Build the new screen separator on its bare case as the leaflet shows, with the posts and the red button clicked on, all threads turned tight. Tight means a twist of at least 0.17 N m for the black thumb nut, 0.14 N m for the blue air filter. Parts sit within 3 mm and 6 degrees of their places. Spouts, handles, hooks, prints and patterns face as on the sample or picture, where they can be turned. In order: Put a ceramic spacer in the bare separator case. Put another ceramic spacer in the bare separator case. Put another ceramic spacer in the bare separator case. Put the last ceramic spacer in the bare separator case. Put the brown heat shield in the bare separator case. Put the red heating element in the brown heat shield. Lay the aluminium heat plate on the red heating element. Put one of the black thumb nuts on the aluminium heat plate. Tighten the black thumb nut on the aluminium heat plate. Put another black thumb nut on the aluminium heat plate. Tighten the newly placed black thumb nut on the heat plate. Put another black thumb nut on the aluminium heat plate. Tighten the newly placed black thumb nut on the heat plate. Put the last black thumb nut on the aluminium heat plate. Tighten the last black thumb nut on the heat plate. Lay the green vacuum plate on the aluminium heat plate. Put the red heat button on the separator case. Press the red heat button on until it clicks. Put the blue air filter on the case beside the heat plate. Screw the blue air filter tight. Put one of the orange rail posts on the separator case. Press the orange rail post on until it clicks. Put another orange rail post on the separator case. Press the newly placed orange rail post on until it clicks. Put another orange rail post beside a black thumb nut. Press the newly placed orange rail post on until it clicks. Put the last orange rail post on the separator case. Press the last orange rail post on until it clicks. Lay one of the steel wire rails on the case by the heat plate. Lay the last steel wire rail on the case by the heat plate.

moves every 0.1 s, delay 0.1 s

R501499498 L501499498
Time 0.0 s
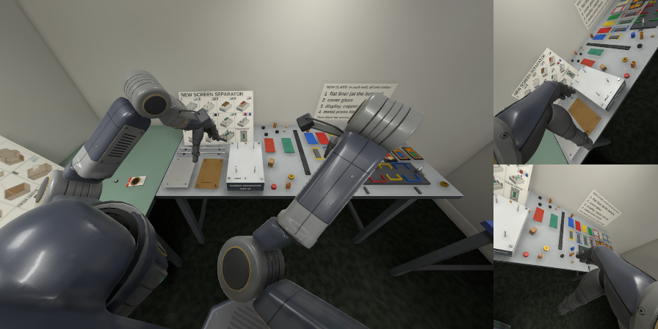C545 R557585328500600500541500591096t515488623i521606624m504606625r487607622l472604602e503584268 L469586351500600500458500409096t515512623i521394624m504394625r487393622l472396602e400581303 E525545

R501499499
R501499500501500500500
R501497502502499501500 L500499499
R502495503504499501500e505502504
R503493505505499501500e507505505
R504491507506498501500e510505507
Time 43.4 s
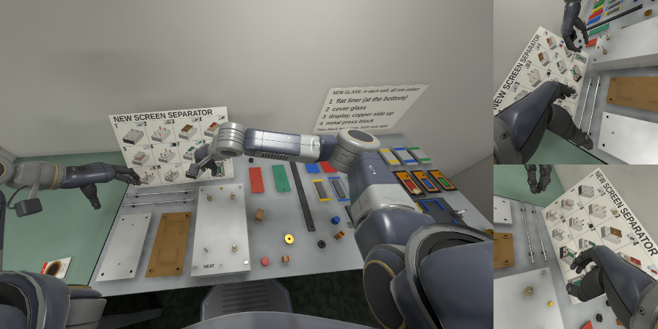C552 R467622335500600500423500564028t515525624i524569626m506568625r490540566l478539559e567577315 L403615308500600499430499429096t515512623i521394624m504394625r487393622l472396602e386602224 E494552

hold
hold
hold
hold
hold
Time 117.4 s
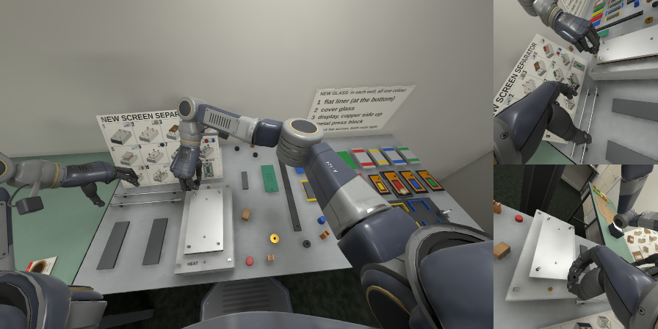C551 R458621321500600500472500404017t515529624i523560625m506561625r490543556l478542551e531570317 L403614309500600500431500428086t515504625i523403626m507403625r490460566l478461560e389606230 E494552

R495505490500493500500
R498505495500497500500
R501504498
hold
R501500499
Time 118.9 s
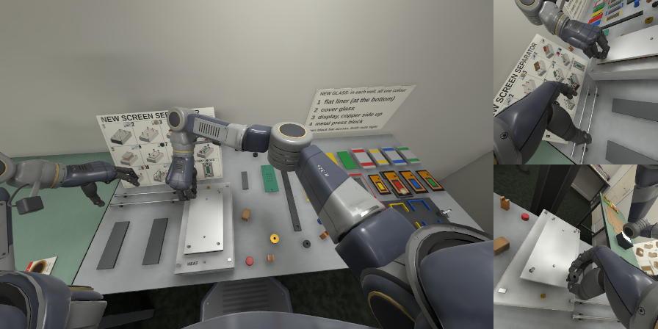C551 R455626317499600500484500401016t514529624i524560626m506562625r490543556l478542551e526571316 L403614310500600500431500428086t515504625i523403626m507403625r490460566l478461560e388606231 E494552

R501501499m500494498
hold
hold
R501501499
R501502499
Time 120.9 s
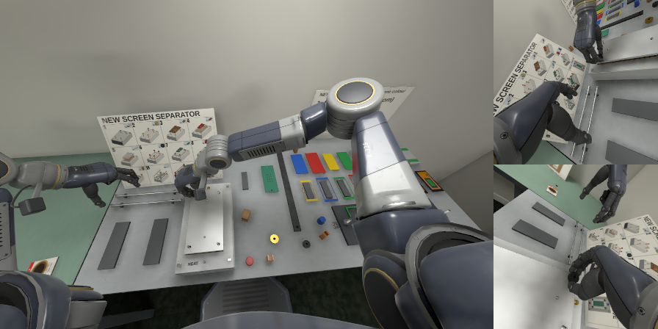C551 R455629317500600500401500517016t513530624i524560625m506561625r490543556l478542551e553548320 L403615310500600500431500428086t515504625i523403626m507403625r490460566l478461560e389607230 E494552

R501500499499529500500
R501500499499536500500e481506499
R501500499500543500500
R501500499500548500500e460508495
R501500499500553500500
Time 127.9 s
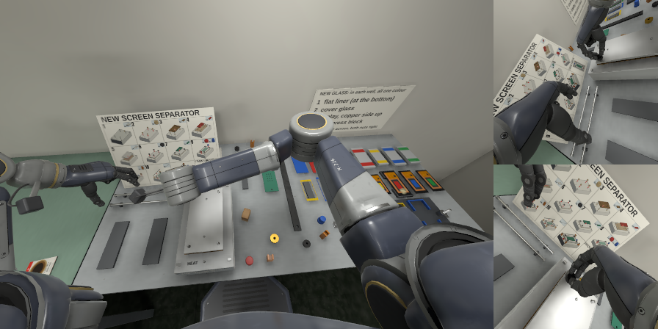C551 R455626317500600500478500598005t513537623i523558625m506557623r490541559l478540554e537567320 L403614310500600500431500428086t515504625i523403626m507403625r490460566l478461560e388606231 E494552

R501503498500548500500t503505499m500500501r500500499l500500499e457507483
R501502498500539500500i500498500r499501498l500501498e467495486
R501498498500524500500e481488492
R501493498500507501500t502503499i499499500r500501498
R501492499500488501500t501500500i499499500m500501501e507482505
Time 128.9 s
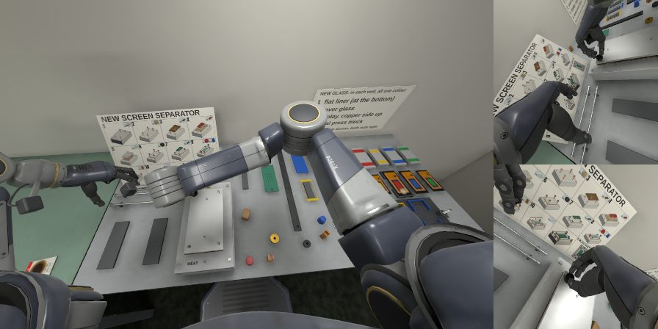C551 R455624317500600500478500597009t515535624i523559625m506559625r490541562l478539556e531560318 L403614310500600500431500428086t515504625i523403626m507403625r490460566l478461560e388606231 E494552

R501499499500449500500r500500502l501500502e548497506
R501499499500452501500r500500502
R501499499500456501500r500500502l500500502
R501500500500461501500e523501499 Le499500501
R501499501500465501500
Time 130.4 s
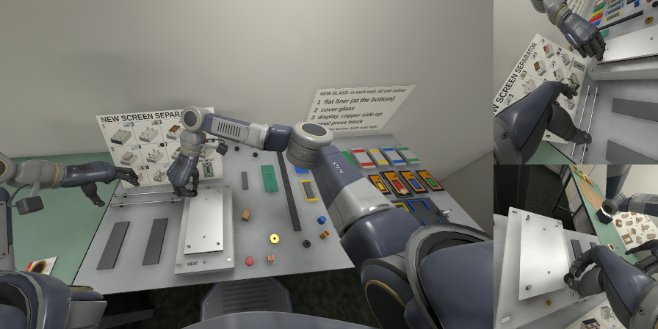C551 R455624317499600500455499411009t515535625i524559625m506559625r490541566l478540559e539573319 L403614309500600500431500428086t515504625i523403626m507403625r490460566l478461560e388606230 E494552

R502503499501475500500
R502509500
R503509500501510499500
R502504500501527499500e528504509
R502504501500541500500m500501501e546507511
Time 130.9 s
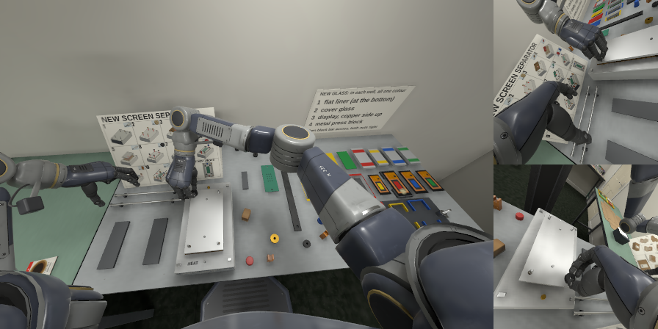C551 R455625317499600500472500404009t515535625i524559625m506558624r490541566l478540559e528573316 L403614310500600500431500428086t515504625i523403626m507403625r490460566l478461560e389606231 E494552

R503504501500551500500e555509509
R503504500500554500500m500501502e554506505
R502504500500553500500t500499500e544489504
R502504499499546500500e531467504
R503504499499537500500e515451504
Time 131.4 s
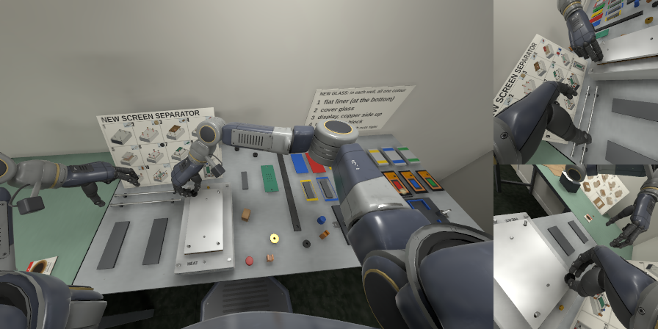C551 R454626318500600501407500463009t515534625i524559625m506558624r490541566l478540559e553572321 L403614310500600500431500428086t515504625i523403626m507403625r490460566l478461560e388606231 E494552

R503504499500532500500e501443500
R504504499500531499500m501502502e491446496
R504504498499530499500m501503502e486458494
R504505498499529500500e488478496
R504505498499528500500e490494499
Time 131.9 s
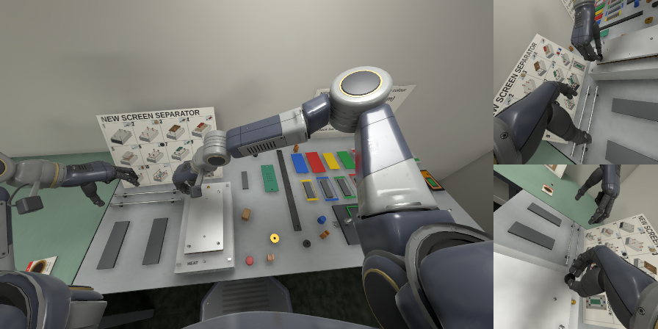C551 R455625318500600501402500521010t515534624i524559625m507559625r490541566l478540559e553545320 L403614310500600500431500428086t515504625i523403626m507403625r490460566l478461560e388606231 E494552

R504505498499529500500e486498499
R503505497499534499500m500502502
R503505497499541499500t500501500
R503505497499546500500m499502502e464508497
R502505497499551500500e455507493
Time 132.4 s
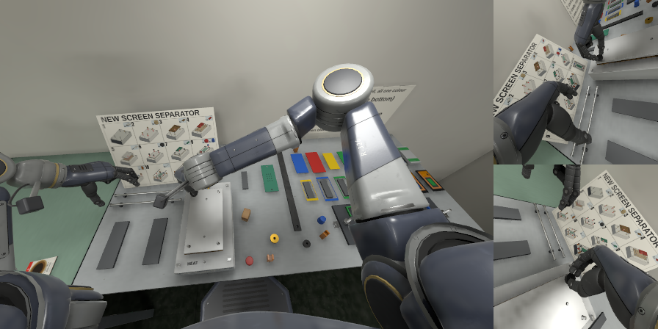C551 R455625318500600500435499576010t515534624i524559625m507559625r490541566l478540559e544544319 L403614310500600500431500428086t515504625i523403626m507403625r490460566l478461560e388606231 E494552

R502505497499555500500e451511490
R502505497499556500500e451516487
R502505497499552500500e456516485
R502505496499544500500m500502503
R502502496499531500500
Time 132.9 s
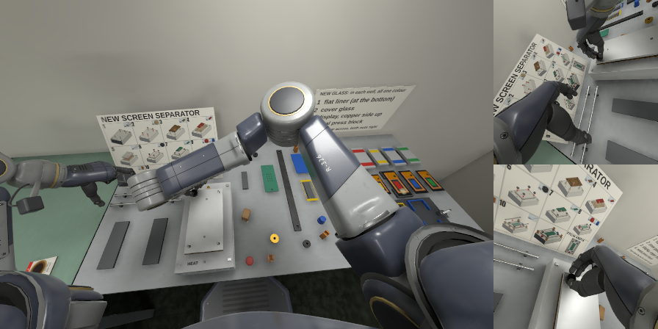C551 R455625318499600501526499597009t515535624i524559625m506559625r490541566l478540559e521549313 L403614310500600500431500428086t515504625i523403626m507403625r490460566l478461560e388606231 E494552

R502497496499515500500
R502495497499505500500
Rm500500499
Rm500498498
R501499499m500498498
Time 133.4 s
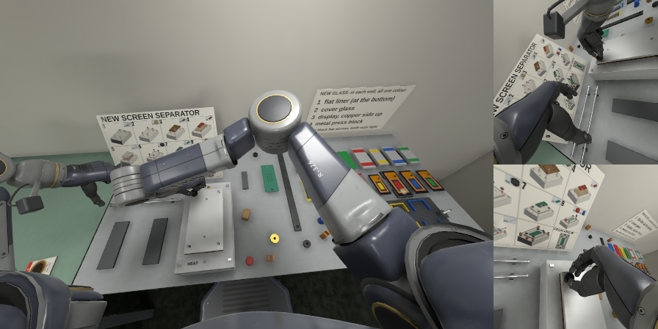C551 R455624317500600500545500589010t515535624i524559625m506561627r490541566l478540559e515551311 L403614310500600500431500428086t515504625i523403626m507403625r490460566l478461560e388606231 E494552

hold
R501499499500493500500
R501500499500479500500e514491506
R502500500500465501500
R502499499500454501500e535486513
R502499499500447500500
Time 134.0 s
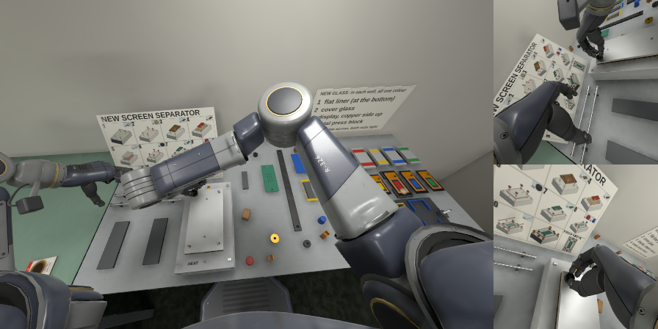C551 R455624317500600500525500597009t515535624i524559625m506559626r490541566l478540559e522548313 L403614310500600500431500428086t515504625i523403626m507403625r490460566l478461560e389606231 E494552

R502500499500445500500e550491513
R502499499500447501500e548493509
R502499499500452501500
R501499499500456501500e531492501
R500500500500462501500
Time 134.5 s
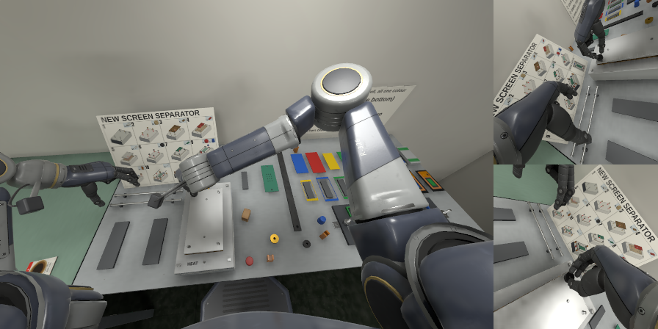C551 R455624317501600500434501575009t515535624i524559625m506559626r490541566l478540559e545544319 L403614310500600500431500428086t515504625i523403626m507403625r490460566l478461560e388606231 E494552

R500499501500469501500
R501499501500472501500
R501499501500472500500
R501499500500470500500e513541506
R501500499501469500500e511555505
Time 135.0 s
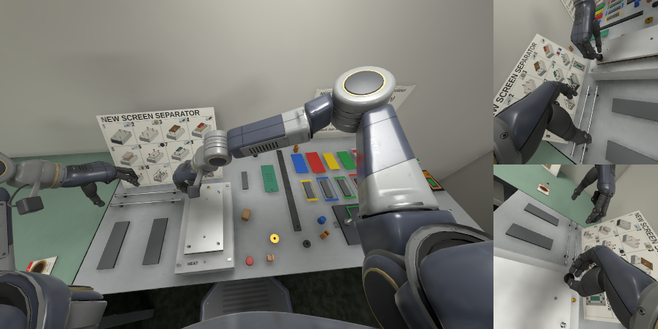C551 R455624317500600500401500515009t515535624i524559625m506559626r490541566l478540559e555546320 L403614310500600500431500428086t515504625i523403626m507403625r490460566l478461560e388606231 E494552

R501500499501468501500e503559501
R500499499500464500500e489557497
R501500500501456500500e472545495
R501501500501450500500
R501500499501447500500
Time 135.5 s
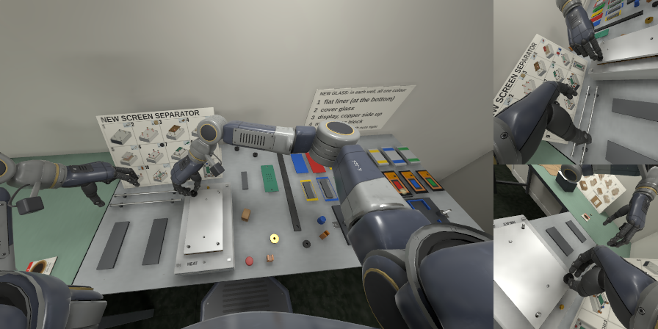C551 R455624317500600500413500450009t515535624i524559625m506559626r490541566l478540559e552575320 L403614309500600500431500428086t515504625i523403626m507403625r490460566l478461560e388606230 E494552

R501499499501448500500
R501499499501455500500e449487490
R501501499500467500500
R502506500501484499500
R502509500501501499500
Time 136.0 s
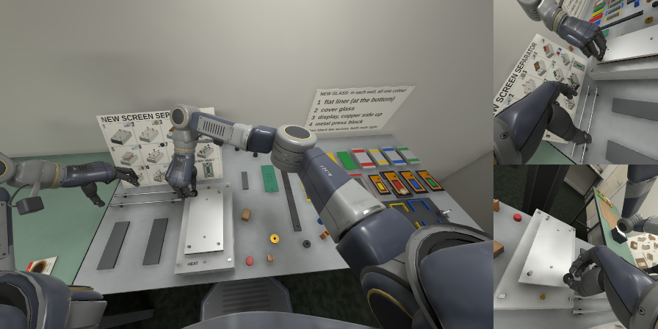C551 R455624317499600499480499402009t515535624i524559625m506559626r490541566l478540559e527573316 L403614309500600500431500428086t515504625i523403626m507403625r490460566l478461560e389606230 E494552

R502506500501519500500e522507506
R502504501501534500500e540509510
R503504501500546499500e551512509
R503504501500553499500t501499500m501502501e554511506
R503504500500553500500e551505503
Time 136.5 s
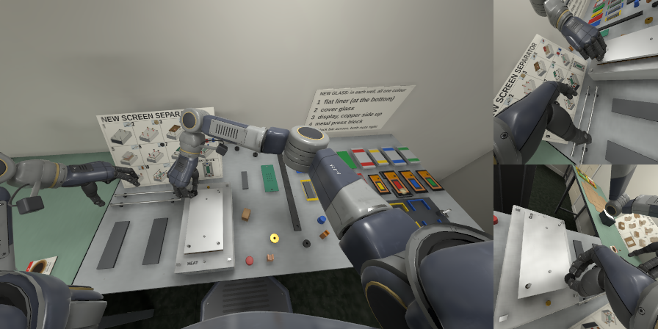C551 R455625317500600500443500418009t514535624i524559625m506558624r490541566l478540559e540576319 L403614310500600500431500428086t515504625i523403626m507403625r490460566l478461560e388606231 E494552

R503504500500549500500e540495502
R503504499500545500500m500501502e528487502
R503504499500541500500t501499500e519487501
R503504498499539500500e509489501
R503505498499538500500m500501502e500492501
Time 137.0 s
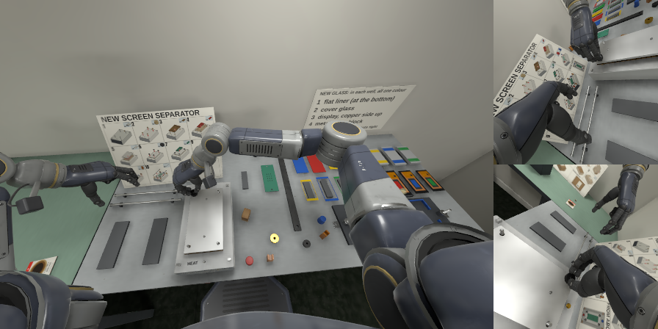C551 R455626318500600501400500492009t515535624i524559625m507559625r490541566l478540559e559573320 L403614310500600500431500428086t515504625i523403626m507403625r490460566l478461560e388606231 E494552

R503505498500537499500e492496501
R503505497500538499500e484499501
R503505497499543500500e477501501
R503505497499547500500e466505499
R502505497499551500500m499501502e456508496
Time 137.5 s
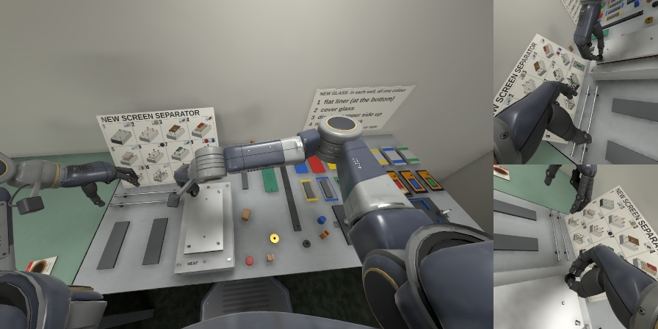C551 R455625318499600501420499561010t515534624i524559625m507559625r490541566l478540559e553570321 L403614310500600500431500428086t515504625i523403626m507403625r490460566l478461560e388606231 E494552

R501505497499554500500e448508492
R501505497499555500500e446511487
R501505497499555500500m500502503e448512483
R502505496499549500500e456505483
R501505495499540500500m501503503e465493486
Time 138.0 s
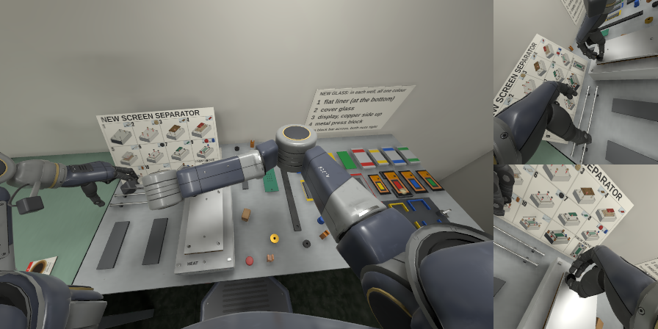C551 R455625318499600501507499600009t515534624i524559625m506558625r490541566l478540559e527574316 L403614310500600500431500428086t515504625i523403626m507403625r490460566l478461560e388606231 E494552

R501500496499525500500e479488492
R500495497e493488498
R501495498500490501500e505480505
R502497499500473501500m500499499e518476511
R502498499500459500500m500498498
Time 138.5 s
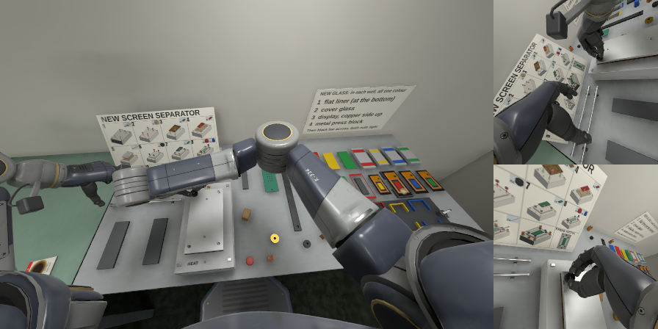C551 R455624317500600500539500592011t515534624i524559625m507561628r490541566l478540559e519567313 L403614310500600500431500428086t515504625i523403626m507403625r490460566l478461560e389606231 E494552

R502499499500450500500
R502499499500447501500
R502499500500446501500e553496511
R501499500500448500500
R501499499500452500500e542498503
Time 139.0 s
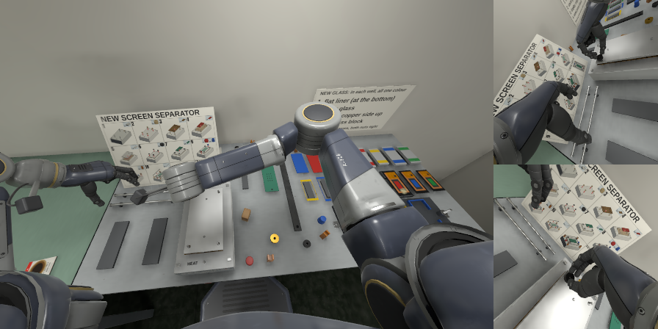C551 R455624317500600500460500592010t515534624i524559625m507559626r490541566l478540559e542561321 L403614310500600500431500428086t515504625i523403626m507403625r490460566l478461560e388606231 E494552

R501499499500456501500
R501500500499461501500
R501500501499465501500
R500499501500466501500
R500499500500465501500
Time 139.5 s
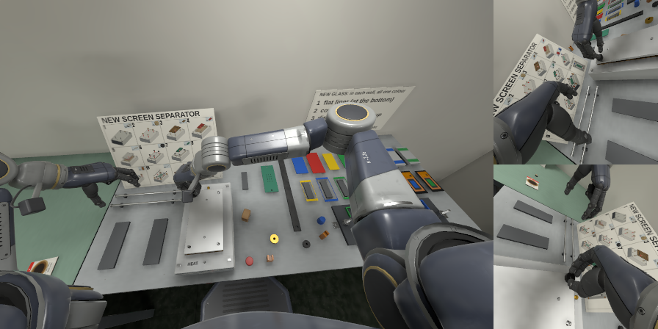C551 R455625317501600500403501526010t515534624i524559625m507559626r490541566l478540559e558563321 L403615310500600500431500428086t515504625i523403626m507403625r490460566l478461560e389606230 E494552

R501499500500464501500
R501499499500463500500e488515500
R501500499501458500500
R500499499501454501500e466512499
R500499499500450500500
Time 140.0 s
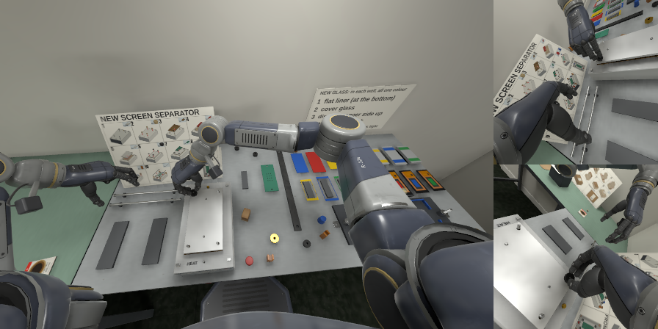C551 R455623317500600500410500457010t515534624i524559625m507559626r490541566l478540559e554570321 L403613309500600500431500428086t515504625i523403626m507403625r490460566l478461560e388606231 E494552

R501500499501447500500e444498494
R501500499500451500500
R501499499500460500500
R501504499501475500500
R502509500501491500500
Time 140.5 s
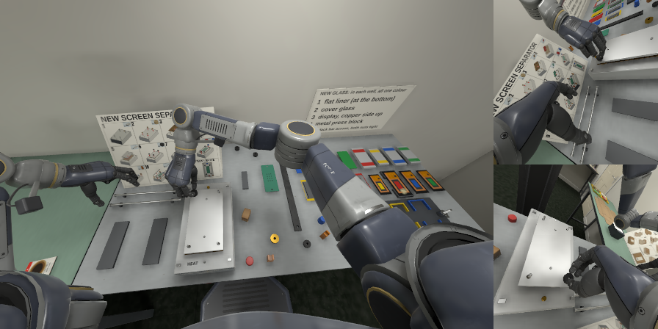C551 R455623317500600499476499403010t515534624i524559625m507559626r490541566l478540559e529571317 L403614309500600500431500428086t515504625i523403626m507403625r490460566l478461560e389606231 E494552

R503508500501511500500e511503504
R503505500501527500500e530504510
R503505501500541499500e547508510
R503504502500551499500e554508509
R503504501500553499500m500502501e552501506
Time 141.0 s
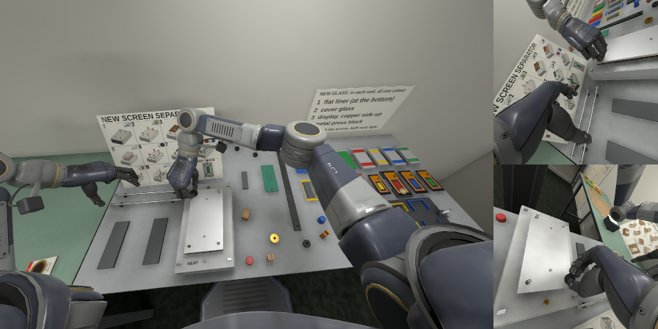C551 R455626317499600500451499413009t515534624i524559625m507558624r490541566l478540559e537573319 L403614310500600500431500428086t515504625i523403626m507403625r490460566l478461560e388606231 E494552

R503504500500551500500e543488504
R503504500500546500500e531477503
R503504500500539500500t500500501m499501502
R503504499500534500500
R503504499500532500500
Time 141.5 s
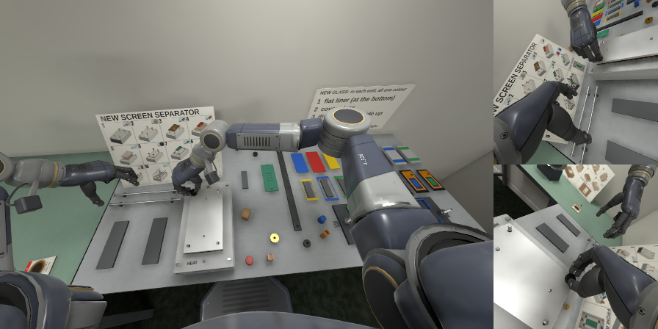C551 R455625317500600500402500482010t515535624i524559625m506559624r490541566l478540559e557564322 L403613310500600500431500428086t515504625i523403626m507403625r490460566l478461560e388605231 E494552

R503505499500531499500m500501502e492464499
R503505499499531499500e485468498
R504505498499530500500
R504505498500533500500
R504505498500534499500t500500499e479502500
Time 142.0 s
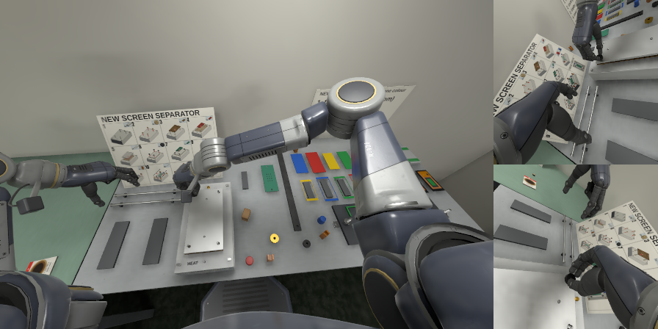C551 R455625318499600500408499538009t515535625i524559625m506559625r490541566l478540559e553549321 L403614310500600500431500428086t515504625i523403626m507403625r490460566l478461560e388606231 E494552

R503505498499521500500m500502502e486503500
R503505498499507500500
Rm501502502
hold
R501500499500500500500
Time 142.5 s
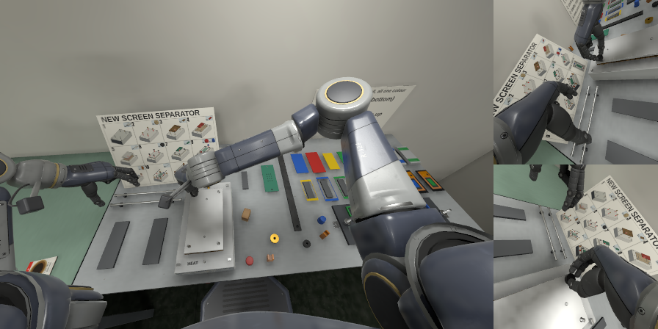C551 R455625318499600501424499565009t515535624i524559625m506559625r490541566l478540559e548550321 L403614310500600500431500428086t515504625i523403626m507403625r490460566l478461560e388606231 E494552

Rm500503502
R501500499
Rm500500499
hold
R501500498500503500500m500498498
R501501498500510500500m500499499
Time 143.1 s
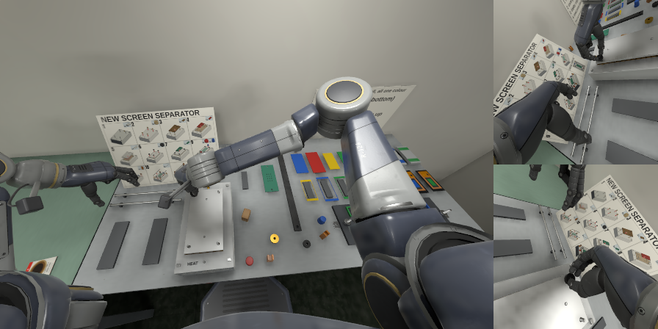C551 R455625318499600501424499565010t515535624i524559625m507560626r490541566l478540559e548550320 L403614310500600500431500428086t515504625i523403626m507403625r490460566l478461560e388606231 E494552

R502502498499514500500
R502503497499515500500
R502503497500524500500t501499501e476504497
R501503497500540500500m499498500e462505494
R500503498499551500500
